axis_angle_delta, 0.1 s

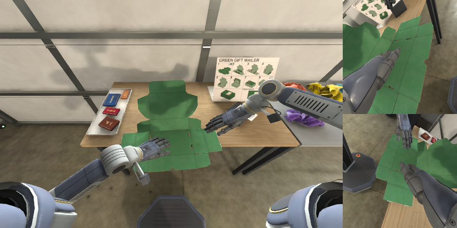R 406 -269 923, -19 -14 -97, 12 98 -17, 29, tips 55 104 74, 27 143 97, 5 153 102, -17 145 97, -39 123 85. L 322 81 832, 2 -2 -100, -73 68 -2, 30, tips 56 -104 75, 26 -143 97, 4 -153 102, -18 -145 97, -40 -123 85. Base. Head 0 49. Camera 112 0 1401, 66 0 -75, 0 -100 0

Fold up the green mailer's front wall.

right position: 0.1 0.0 -0.1; rotation: 0.41 0.89 0.22 0.1; gripper: 2.9; thumb: 0.1 0.0 0.1; index: 0.0 0.0 0.0; middle: 0.0 0.0 0.0; ring: 0.0 0.0 0.0
left position: 0.0 0.0 0.0; gripper: 2.9; thumb: 0.0 0.0 0.0; index: 0.0 0.0 0.0; middle: 0.0 0.0 0.1; ring: 0.0 0.0 0.0; little: 0.0 -0.1 0.0
base: -5.6 -0.5 0.0
head: 0.1 0.0
